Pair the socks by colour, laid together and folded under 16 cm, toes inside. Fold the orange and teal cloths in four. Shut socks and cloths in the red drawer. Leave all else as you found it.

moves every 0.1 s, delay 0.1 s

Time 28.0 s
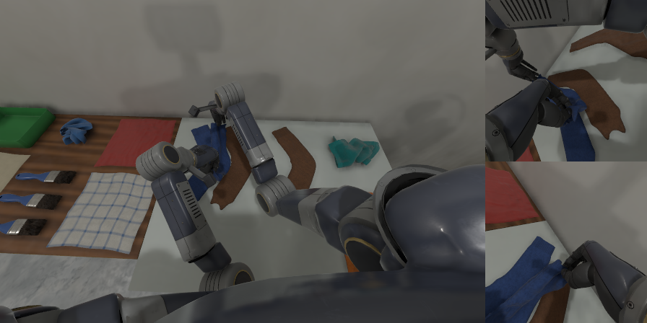C557 R475627376499600502458498591000t514546621i517558626m503554624r488550622l472552609e523613294 L473627321501600501451501413000t516456622i520442626m504444624r488449622l472447610e493610241 E483557

R489514500 L489514500
R490511500 L489512499
R490509500 L489510498
R489509500 L489509498
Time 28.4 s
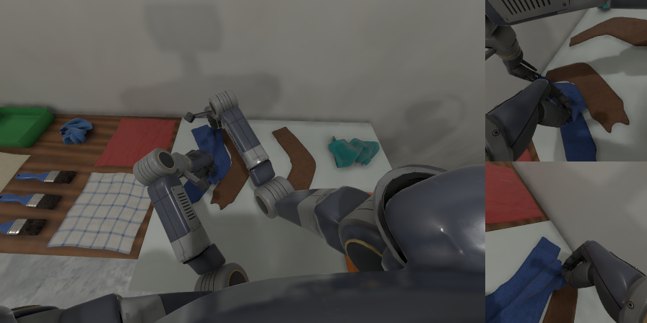C557 R470633376499600502458498591000t514546621i517558626m503554624r488550622l472552609e523613293 L469633321501600501451502413000t516456622i520442626m504444624r488449622l472447610e490612240 E483557

R489509500 L489509498
R489508501 L489509498
R490508501 L489509498
R490509501 L490509498
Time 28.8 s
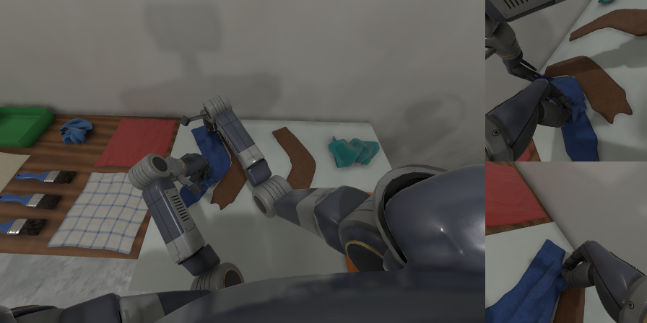C557 R465637377499600502458498591000t514546621i517558626m503554624r488550622l472552609e521612293 L464638321501600501451502413000t516456622i520442626m504444624r488449622l472447610e488614240 E483557

R490509502 L490509497
R490509502 L490509497
R490509502 L490509497
R492509502 L491509496
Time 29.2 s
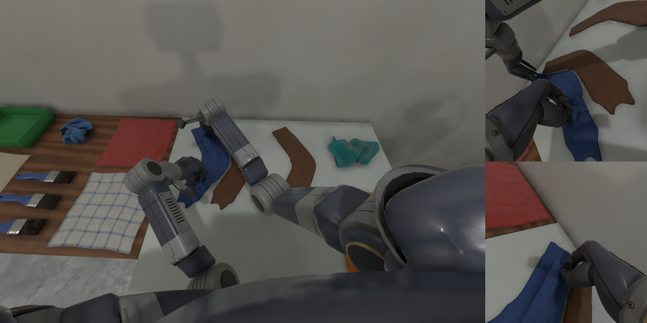C557 R461642378499600502458498591000t514546621i517558626m503554624r488550622l472552609e519611294 L459642320501600501451502413000t516456622i520442626m504444624r488449622l472447610e485616239 E483557

R493508502 L493508496
R494507502 L494508496
R495507502 L495508496
R496506502 L495507497
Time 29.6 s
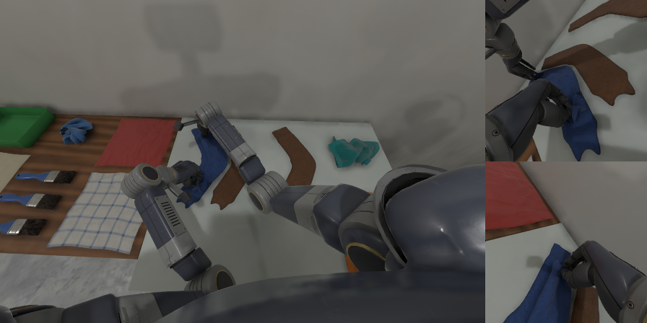C557 R458645379499600502458498591000t514546621i517558626m503554624r488550622l472552609e518610295 L456646319501600501451502413000t516456622i520442626m504444624r488449622l472447610e483617238 E483557

R496506501 L496506497
R497505501 L497505497
R498503501 L498504497
hold
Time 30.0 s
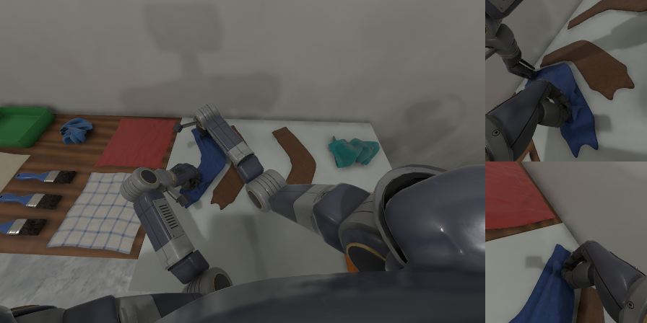C557 R456648380499600502458498591000t514546621i517558626m503554624r488550622l472552609e517609295 L455648318501600501452502413000t516456622i520442626m504444624r488449622l472447610e482618237 E483557

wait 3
R499500499 L499500499
R497501500 L497501499
R496501500 L496502498
R496501499t505524488 L496502498t503475487i500521491
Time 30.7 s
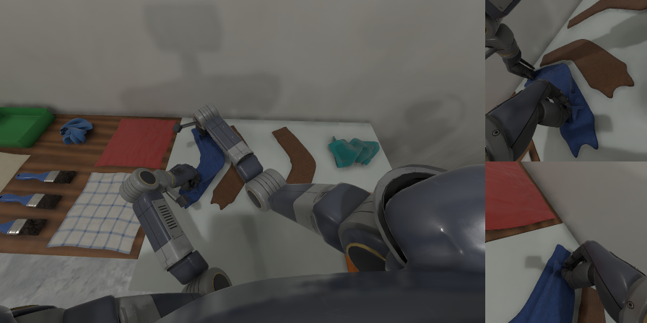C557 R455649381499600502458498591000t514546621i517558626m503554624r488550622l472552609e516608296 L454649318501600501451502413000t516456622i520442626m504444624r488449622l472447610e481618237 E483557

R498501499t504516493i503483494m501495498r500502500l500502500 Lt502482492i500516494m500505498r500498500l500498500
Rt502501500i504492497m501500500r500506500l500505500 Lt500497499i499507497m500501500r500495500l500495500
Rt501490503i503499499m501503501r500507500l500507500 L500501499t498508502i498500499m500498501r500493500l500494500
Rt500488503i502500499m500504500r500506500l500506500 Lt499510502m500497501r500494500l500495500
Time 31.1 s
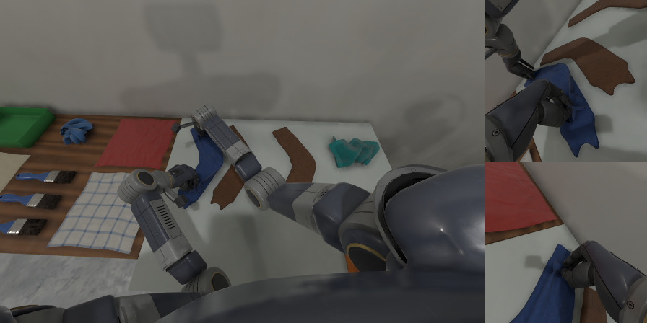C557 R454649381499600502458498591000t515546622i519558626m504555625r488552622l472555609e516608296 L453649317501600502451502413000t516456622i521442626m504444624r488447622l472445610e481619237 E483557

Rt499489502m500504500r500504500 Lt499509502l500496500
R500500499t500490501i500504500m500504500r500504500l500504500 Lt500509501i500497500m500495501r500496500l500496500
R500500500t500492501i500503500 L500500498t500507501i500496500m500494501
R499499501t500491500i500505500m500504500r500505500l500505500 L499500497t500504500i501494500m500493501r500496500l500496500
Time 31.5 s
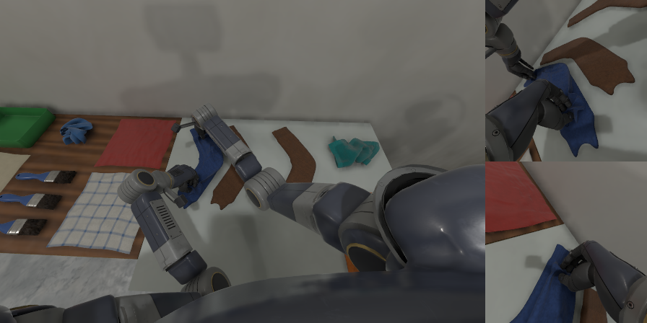C557 R454649381499600502458498591011t515534624i521559625m504559625r488559622l472561609e516608296 L453649317501600501451502413010t515466624i521442625m504442625r488441622l472439610e481619237 E483557

R499499502i500503500 L499500496t500501500i501495500m500493501r500497500
R499500502t500493500i500504500m500504500r500505500l500504500 Lt500502500i500494500m500492501r500495500l500495500
R499499502i500503500l500503500 L499500497i500495500m500493500
R500499501t500494500i500505500m500505500r500504500l500504500 L499500497t500504500i500494500m500492500r500496500l500495500
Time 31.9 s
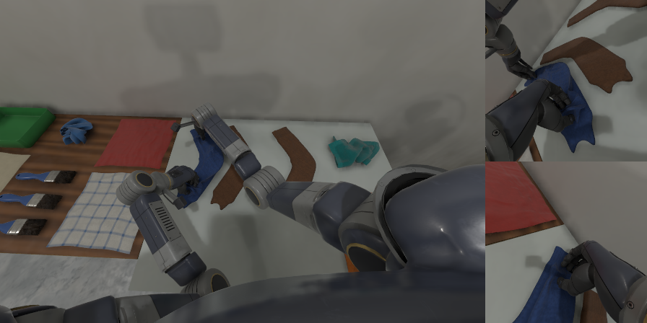C557 R454649382499600502458498591023t515526624i521563625m504564625r488564622l472566609e515607297 L452649316501600502451502413020t515470625i521435625m504435625r488436622l472434610e481619236 E483557

R500500501t500496500 L499500497i500495500r500497500
R499500502t500495500i500505500m500505500r500504500l500505500 L499500497t500505500i500494500m500493500r500495500l500495500
R499499502 L499500496i500495500
R499499502t500496500i500504500m500504500r500505500l500505500 L499500496t500505500i500494500m500494500r500495500l500496500
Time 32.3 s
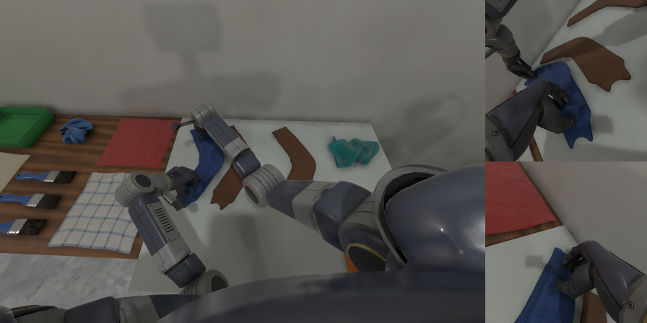C557 R453649383499600502458498591033t515520624i521569625m504569625r488569622l472571609e515606298 L451649315501600501452502413032t515474625i521428625m504427625r488431622l472429610e480619236 E483557

L499500497
R499500501t501496499i500504500m500505500r500505500l500504500 L499500497t500505500i500495501m500496501r500496500l500496500
R499500502 L499500497
R499499502t501496500i500505500m500505500r500504500l500505500 L499500497t500505500i499495500m500496500r500496500l501495499
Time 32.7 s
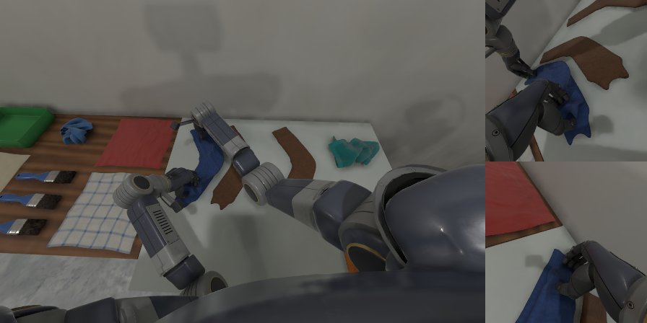C557 R453649384499600502458498591042t515516624i521573625m504573625r488574622l472576609e514605299 L451649314501600502452502413042t515479625i521422625m504422625r488426622l472425610e480619235 E483557

R499499502 L499500497i499497500
R499499502t500496500i500505500m500504500r500504500l501504500 L499500497t501505500i500496500m500496500r500495500l500495500
Rt500497500l501503500 L499500496i500497500
R500500501
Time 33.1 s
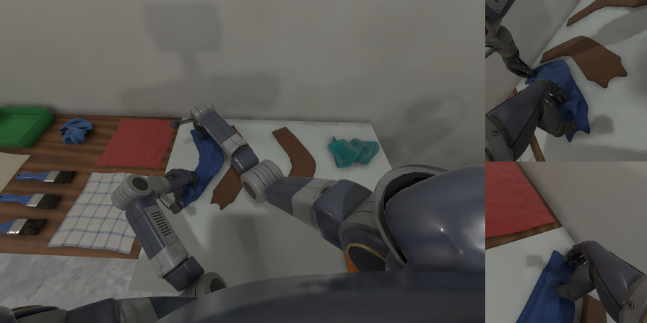C557 R452649385499600502458498591052t515512624i521578625m504579625r488578622l472581609e514603300 L450649313501600502451502413052t515484625i521418626m504418625r487421622l473419609e480620234 E483557

Rt500500501 L500500498t500501500i500500499m500501500
R500499500 L500499498i500501500
R500496499t500502500 L500497498i500502500m500502500
R500493499t500503500 L500494499i500502500m500502500
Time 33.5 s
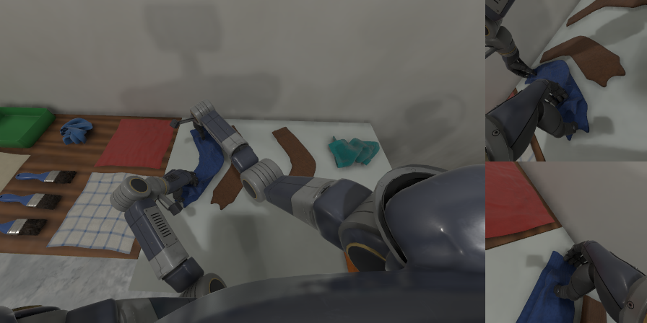C557 R452649386499600502458498591055t515510624i521580625m504580625r488580622l473583609e513603300 L450649313501600502451502413055t515487625i521417625m504417625r487419622l472417609e480620234 E483557

R500489499 L501489500i500503500m500502500
R501485499 L501485499
R501483499 L501484499
R501484499 L500484499
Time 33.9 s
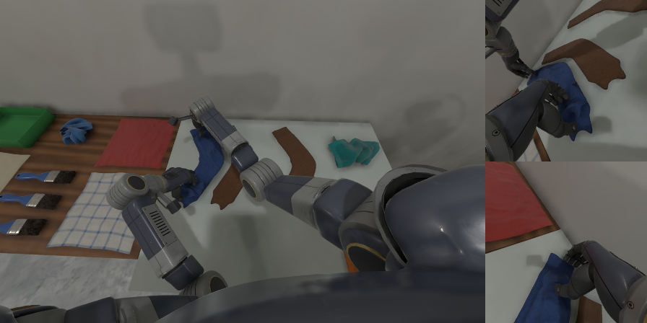C557 R452645386499600502458498591053t515513624i521580625m504580625r488580622l473583609e513602300 L450645312501600501451502413053t515487625i521420625m504419625r487419622l472417609e480619235 E483557

R500487499 L500488499
R500491499 L500492499
R500495499 L501495499
L501498499
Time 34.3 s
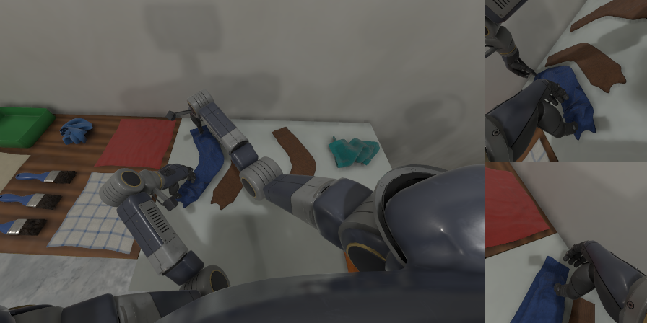C557 R452640386499600502458498591053t515513624i521580625m504580625r488580622l473583609e513602301 L450640313501600501452502413052t515487625i521420625m504419625r487419622l472417609e480619238 E483557

hold
hold
R504501494 L502502503
R508504487 L505504508
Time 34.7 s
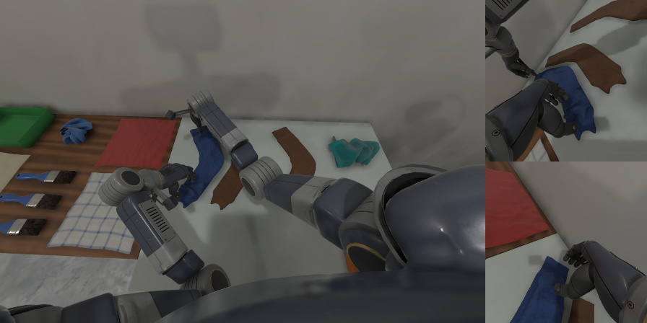C557 R452639385499600502458498591053t515513624i521580625m504580625r488580622l473583609e513602301 L450640313501600501452502413052t515487625i521420625m504419625r487419622l472417609e480619238 E483557

R512507481 L507506512
R514508478 L508508514
R512509480 L508509513
R509509485 L506508510
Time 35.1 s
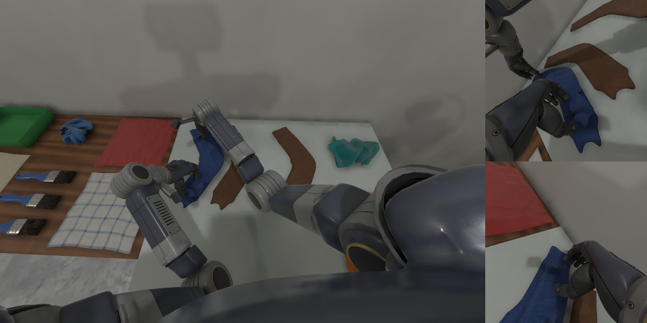C557 R457643378499600502458498591053t515513624i521580625m504580625r488580622l473583609e517609295 L453643318501600501451501413052t515487625i521420625m504419625r487419622l472417609e481618240 E483557

R505507492 L503507505
R502506497 L501506501
R500506499 L500506499
R500506500 L500505499
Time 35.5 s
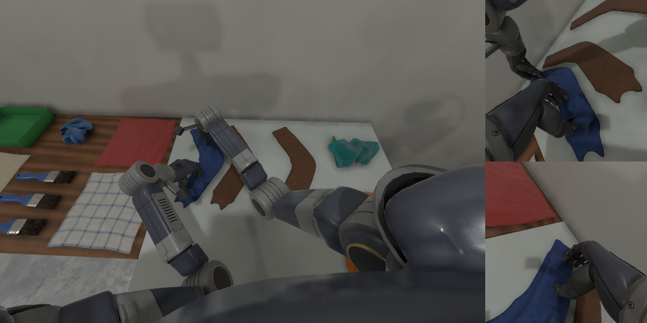C557 R459646375499600502458498591053t515513624i521580625m504580625r488580622l473583609e520613292 L454646321501600501451501413052t515487625i521420625m504419625r487419622l472417609e481618240 E483557

R500504499 L500504499
R501502499 L500503499
hold
hold
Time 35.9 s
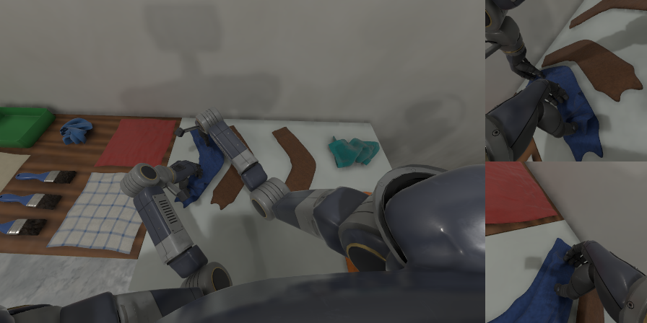C557 R459648375499600502458498591053t515513624i521580625m504580625r488580622l473583609e520613291 L454648321501600501452502413052t515487625i521420625m504419625r487419622l472417609e481618240 E483557

hold
R500501499 L501501499
R500503499 L501503499
R500503499 L500504499
R500503499 L500503499
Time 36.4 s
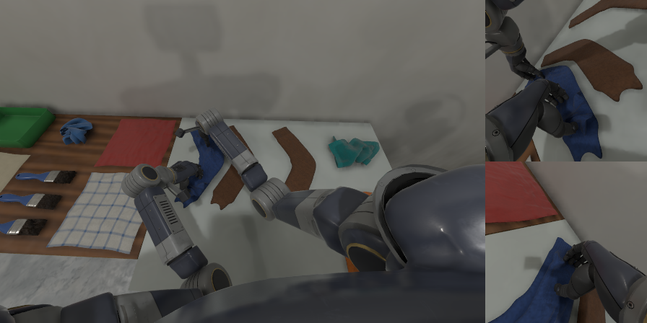C557 R459649375499600502458498591053t515513624i521580625m504580625r488580622l473583609e520613291 L454649321501600501451501413052t515487625i521420625m504419625r487419622l472417609e481618239 E483557

L500502499
hold
Rt500501500
Rm500500501
Rt499498500i500503500m500503501r500503500l500503500 Lt500503500i501497500m500498500r500497500l500497500
R500501500m500504501 L500500498i501496500m500497500
Rt499496500i500504500m500506500r500504500l500503500 L499500498t500505499i501494500m500495500r500496500l500497500
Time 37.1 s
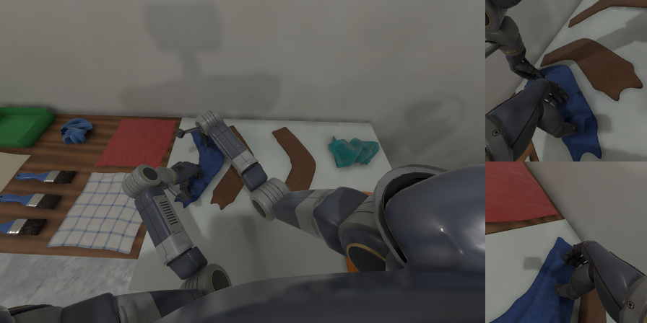C557 R459649375499600502458498591053t515513624i521581625m504580625r488581622l473584609e520613291 L454650321501600501451502413053t515487625i521419625m504419625r487418622l472416609e480618239 E483557

R500501501t500495500i500503500m500507500r500504500 L499500498t500506499i500494500m500495500l500498500
R500501502t500494500i500503500m500507500l500502500 L499500497t500506500i500494500m500494500r500497500l501497500
R499501502t500493500i500503500m500507500r500504500l500503500 L499500497t500503500i500495500m500494500r500497500l501499500
R499500501t500492500i500504500m500506500r500504500l500501500 L499500497t500502500i500495500m500494500r500496500l501497499
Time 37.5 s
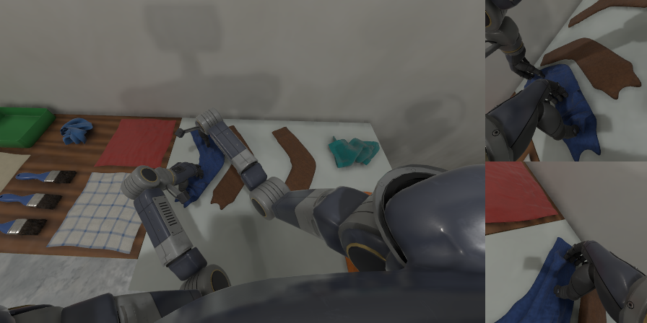C557 R458649376499600502458498591063t515508624i521585625m504588625r487586622l473588609e520612292 L454650320501600501452502413066t515494624i521412625m504414625r487414622l472412609e480619238 E483557

R500500501t500492499i500504500m500506499r500504500l500502500 L499500497t500502500i499495500m500494500r500496500l500496499
R500500501t500491499i500505500m500503500r500505500l500505498 L499500497t500504500i499495500m500494500r500496500l500495498
R499500502t500493499m500501500 L499500496i499495500m500494500r500496500
R499500502t500492499i500505500m500501500r500505500l500505498 Lt500504500i500496499m500494500r500496500l500496499
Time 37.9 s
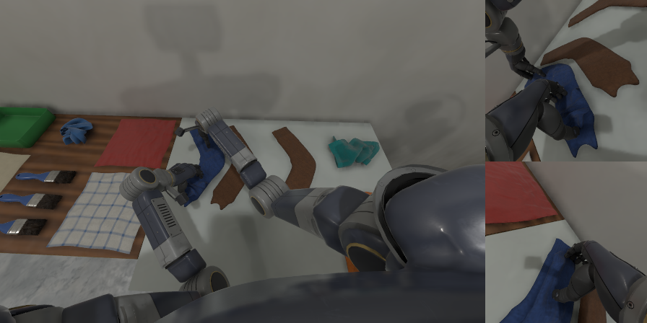C557 R458649377499600502458498591077t515500624i521590625m504594625r487591622l472591608e519612293 L453650319501600502452502413076t515497624i521406625m504406625r487409622l473408608e480619238 E483557

R499500502 L499500497t500504500i500496499m500495500r500496500l499495498
R499500502t501494500i500505500m500504500r500504500l500503499 L499500497t500505500i500497500m500495500r500496499l499494498
Rm500505500l500503499 L499500496i500500501r500496499
R499499501t501497500i500504500m500506500r500504499l500503499 L499499496t500504501i500500501m500497500r500496500l500497499
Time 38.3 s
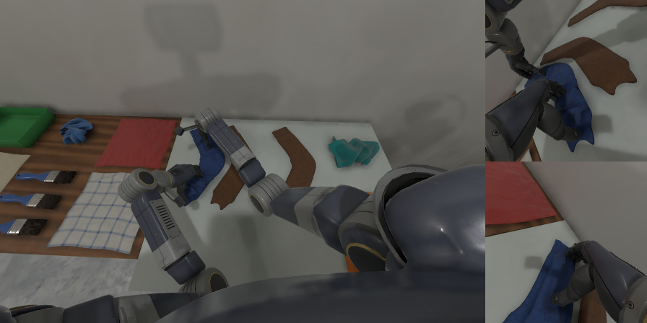C557 R457650378499600502458498591088t515493623i521596625m504595625r487596622l472597606e518611294 L452650318501600502452502413087t515502624i521400625m504400625r487404622l472403606e479619237 E483557

R499500502t500497500m500507500l500502499 L499499497t500503500m500497500r500496500l500497498
R499500502t500496499i500504500m500509500r500505500l500503498 L499500497t500504500i500497500m500496500r500496500l500496498
R499500502 L499500497m500499500r500497500l500497498
R499500502m500507500l500502499 L499500497m500501500
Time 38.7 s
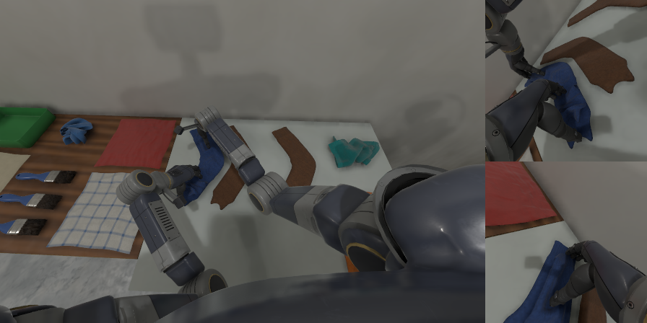C557 R457649379499600502458498591096t515489624i521601625m504601625r487601621l472600605e518610294 L452650317501600502452502413095t515507624i521399625m504396625r487399622l472400604e479620236 E483557

Rt500499499 Lm500502500
Rt501500500 Lm500502500l500501501
Rt500501500m500502499
Lm500502501l500501501
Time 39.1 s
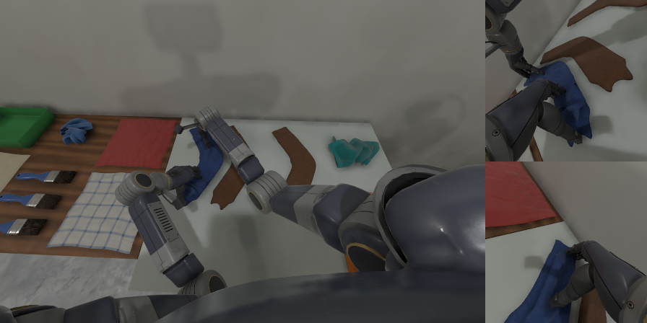C557 R457649380499600502458498591096t515489623i521602625m504605626r487603622l472602604e518609295 L451650316501600502451502413096t515508624i521397625m504396625r487397622l472398604e479620236 E483557

Rt500502500m500501499 Ll500499499
Rm501500500
Rt501502500
Rt501503500m500499500
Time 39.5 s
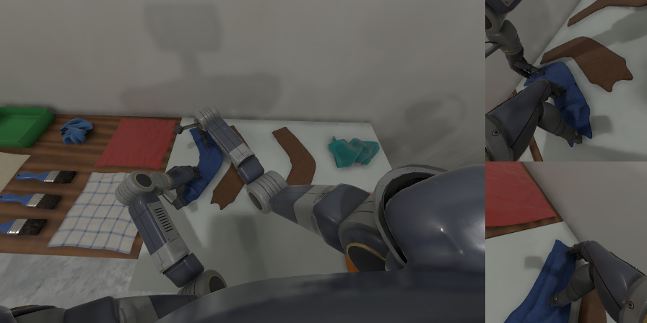C557 R457650380499600502458498591096t515490623i521602625m504605625r487603622l472602604e518610295 L451650316501600502451502413096t515508624i521397625m504397626r487397622l473400605e479620236 E483557

R501498499t501505501m500499500 L501499498t500491500i500507500m500508500r500508500l500508504
R501494499t500504501m499498500 L500497498t500488500i500510500m500511500r500512500l500512504
R501490499t500504501 L500495499t500489500i500511500m500511500r500512500l500512503
R501485499t499500501 L500493499t500490500i500510500m500511500r500512500l499504500
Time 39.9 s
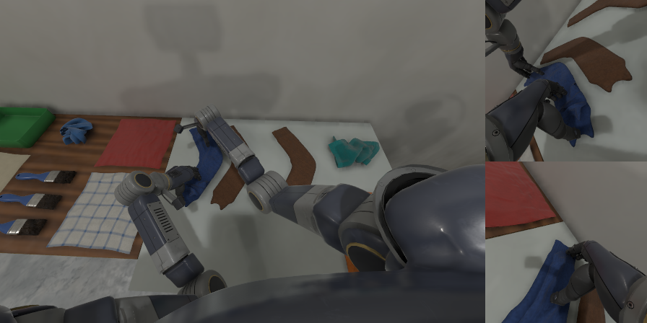C557 R457648380499600502458498591093t516495624i521602625m504603625r487603622l472602604e518610295 L451649316501600501451502413077t515498625i521406626m504406626r487407622l473413610e479620235 E483557

R502483499t499497500m500499500 L500493498t500488500i500511500m500512500r500512500l499499499
R503483499t499496500 L500494498i500510500m500511500r500505500l499496498
R505484499t500510500i500491500m500491500r500492500l500495503 L500496498t500497500i500504500m500505500r500505500l499496498
R507485499t500513500i500487500m500487500r500489500l500492504 L500498498t500502500i501500500r500504500l499497498
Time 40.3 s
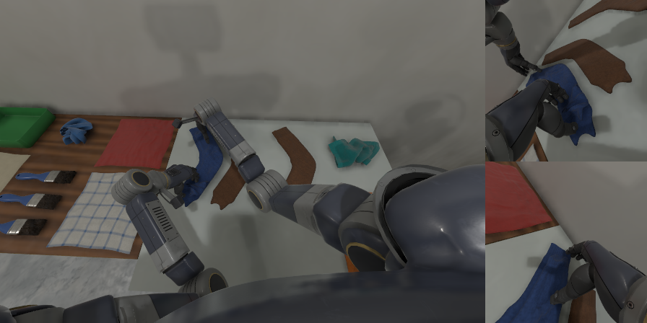C557 R458641379499600502458498591095t515493624i521602625m504602625r487603622l472602604e517609295 L451646316501600501451502413052t515486625i521419626m504420626r487418622l473418611e479619237 E483557

R511486500i500489500m500487501r500489500l500492504 L500500497t500495499i500503499m500502499r500503500l499502498
R516487500t500509499i500489499m500488500r500489500l501491503 L500500497t500498500i500503500m500502500l499495498
R521487500t500513500i500488500m500488500r500489500l501489502 L500499497t500495500i500503500m500503500l499501498
R524488500t500514500i500488500m500488500r500489500l500487501 L499499496t500501500i500501500m500501500
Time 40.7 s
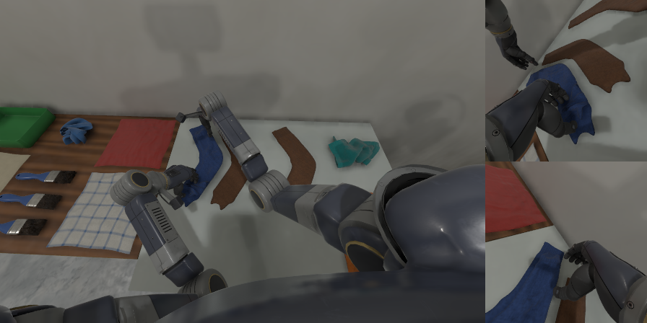C557 R463636380499600502458498591061t515509624i521585625m504585625r487587622l473590609e519610296 L451646315501600501451502413048t515484624i521422625m504422625r487421622l472416610e479620236 E483557

R527488501t500501500i500499500m500499500r500492500l500492500 L499500496t500501500m500499500l500503500
R528489501t500508499i500495500m500498500r500492500l500493500 L499500496i500499500m500499500
R529491501t500501500m500496500r500497500l500498500 Li500499500
R529493500t500503500r500496500l500496500 L500500498
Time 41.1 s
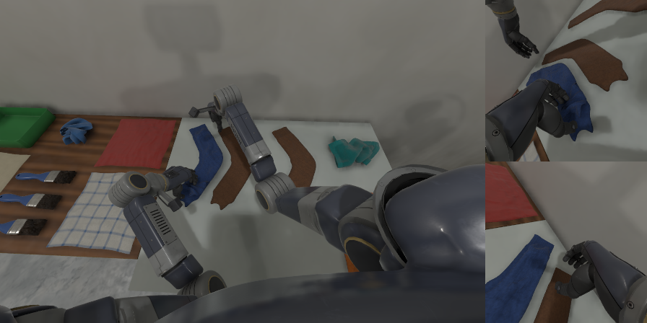C557 R475631380499600502458498591044t515519624i521577625m504578625r487576622l473577609e523612295 L450646314501600501452502413048t515485624i521422625m504422625r487421622l472419609e479620235 E483557

R530495499t500499500i500499500m500498500
R532497498t501513498i500493499m500498499l500498500 L500501498
R536497498t500502500i500498500m500498500 L500502498
R540498497t500506499i500496499m500497499 L500504499
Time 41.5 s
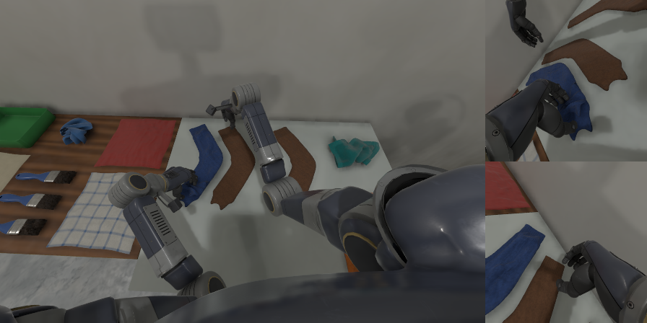C557 R489629380499600502458498591032t516525623i521571625m504574625r487573622l473575609e528614294 L450647313501600501452502413048t515485624i521422625m504422625r487421622l472419609e479620235 E483557

R542498496t499495501i500502500m500499500 L501504499
R543498496 L501504499
R541498497 L500504499
R536498497 L499504499
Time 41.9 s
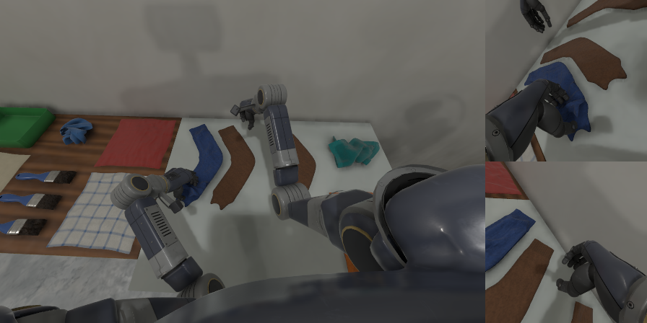C557 R507629379499600502458498591035t515522624i521572625m504572625r487573622l473575609e534618291 L451648314501600501451502413048t515485624i521422625m504422625r487421622l472419609e478620234 E483557

R528499497 L499503499
R519499498 L500503499
R511499498
hold
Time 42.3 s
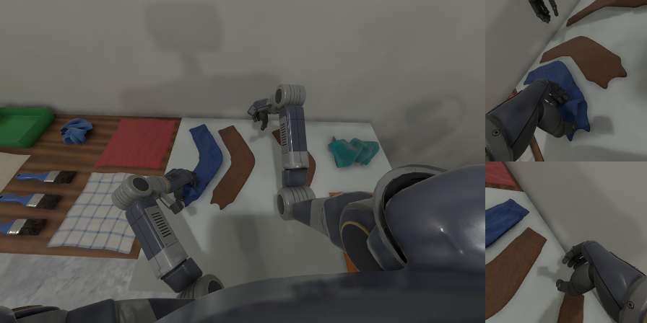C557 R518628379499600502458498591036t515521624i521572625m504572625r487573622l473575609e538619291 L450650314501600502451502413048t515485624i521422625m504422625r487421622l472419609e478620233 E483557

hold
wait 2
R500499499 L500501499t500499500r500503500l500503500
L500501500t500494500i500503500m500501500r500506500l500506500
L501501501t500497500m500503500r500503500l500502500
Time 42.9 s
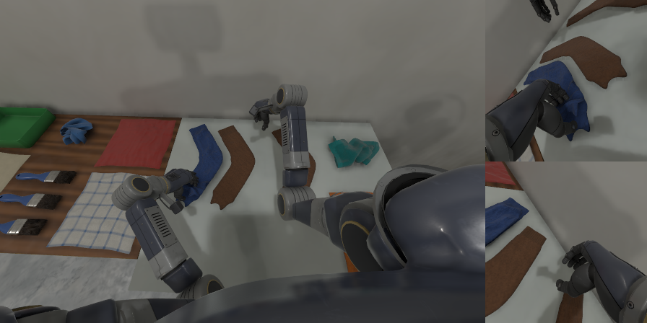C557 R518628378499600502458498591036t515521624i521572625m504572625r487573622l473575609e538619290 L450650314501600502451502413048t515485624i521422625m504422625r487422622l472420609e478620233 E483557

L501501501t500494499i500503500m500502500r500503500l500504500
L501501501t501484497i500509499m500505499r500503500l500504500
L501501501t500496500i500504500m500504500r500504500
L501501501t500500501i500504500m500504501l500502500
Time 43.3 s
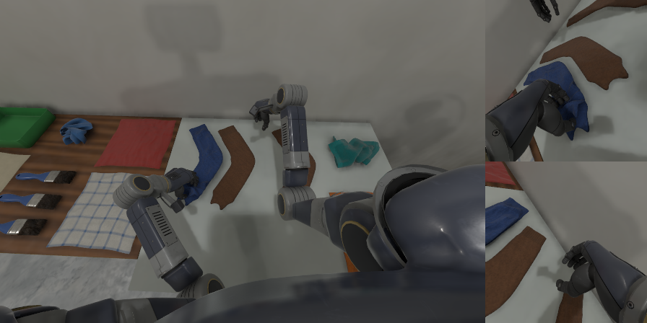C557 R519628378499600502458498591036t515521624i521572625m504572625r487573622l473575609e538619290 L451650315501600502451502413035t515476623i521426625m504426625r487427622l472425609e478620234 E483557

L500501501t499502501i500503500m500503501r500504500l500503500
L501501501i500503501m500504501
L501501501t501490498i500504500m500502500r500504500l501504500
L501501501t502477493i500511497m500505498r500503500l501504500
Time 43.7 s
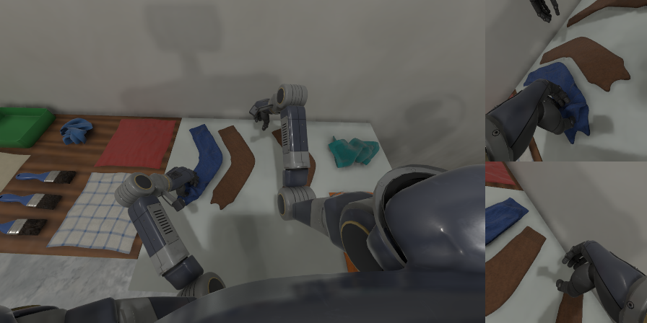C557 R518628378499600502458498591036t515521624i521572625m504572625r487573622l473575609e538619290 L452650316501600502451502413028t515474624i521432625m504431625r487432622l472429609e478620235 E483557

L500501501t504468488i500516495m500508497r500504500l500504500
L501501501t503476490m500508498l500504500
L501500501i499511497m500506499r500504500l500504500
L501500501t502485493i499513496m500506499r500503500l500504500
